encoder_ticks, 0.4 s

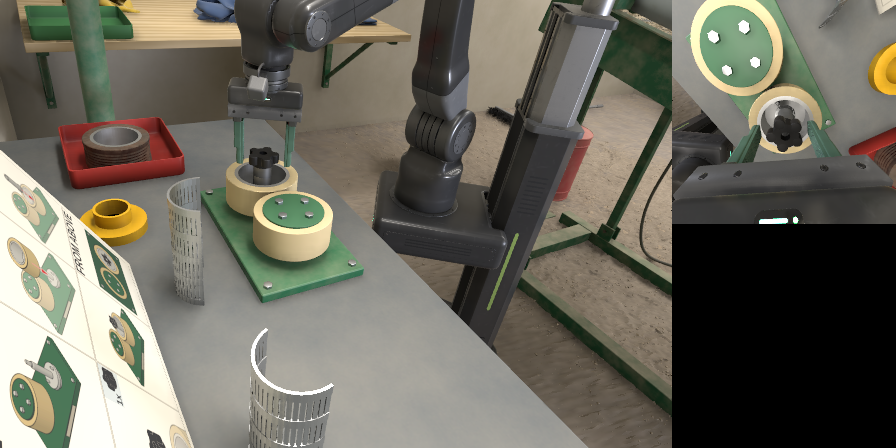R joints -55 24 84 0 73 134, 376 336 118, 0 0 -100, 98 19 0, 66. Torso joints 351. Camera 205 1061 494, 4 -83 -56, -99 -13 11
1425,2316,2999,2050,2877,3573,66,351

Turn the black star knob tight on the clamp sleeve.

1433,2263,2981,2065,2918,3567,110,351
